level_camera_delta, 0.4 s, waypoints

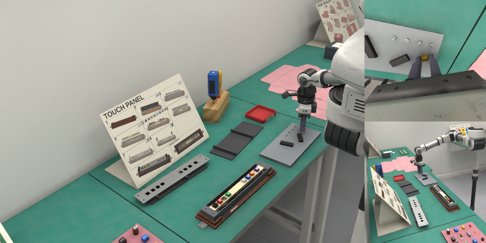R 453 888 1381, 0 100 0, 28 0 96, 21. Base. Camera 919, -3 52 86, 100 6 0

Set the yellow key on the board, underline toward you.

R500499500500500500479 B500500500
